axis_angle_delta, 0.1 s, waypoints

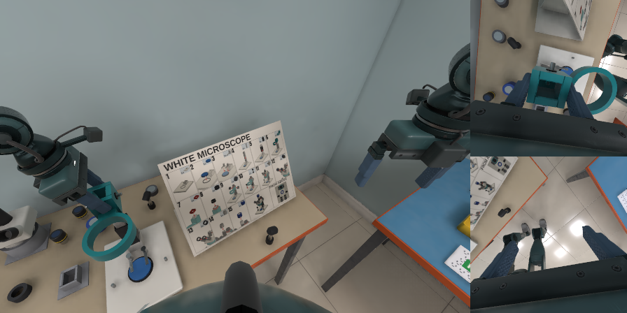R 369 -297 330, 0 1 -100, 0 -100 -1, 110. L 375 311 249, 13 -22 -97, -86 -51 0, 56. Base. Camera 114 2 611, 75 2 -66, 2 -100 0

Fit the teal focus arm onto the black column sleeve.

right position: 0.0 0.0 0.0; rotation: -0.99 0.16 -0.05 0.4
left position: -0.1 0.0 -1.6; rotation: -0.46 0.87 0.19 0.2; gripper: 4.6
base: 0.0 0.0 0.0
